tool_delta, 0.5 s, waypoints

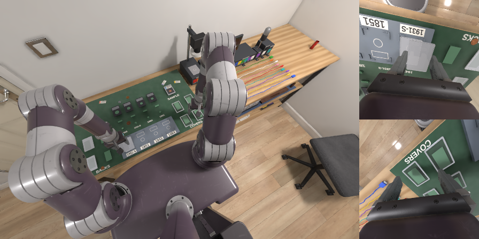R 113 767 435, 0 100 0, -100 0 0, 94. L -334 784 229, 0 100 1, -89 0 -46, 58. Base. Head -27 63. Camera 1649, 0 89 45, 100 0 0

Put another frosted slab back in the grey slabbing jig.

R500500500 L497393514500500500498 B500500500
